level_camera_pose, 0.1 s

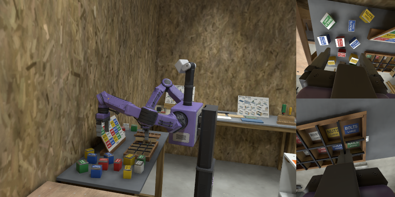R 21 610 1855, 4 100 -1, 22 0 98, 4. L -253 462 1480, 0 100 0, 28 0 96, 94. Base. Camera 682, 1 16 99, 100 -5 0
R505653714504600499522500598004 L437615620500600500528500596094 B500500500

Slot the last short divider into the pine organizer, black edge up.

R505655714504600499522500598000
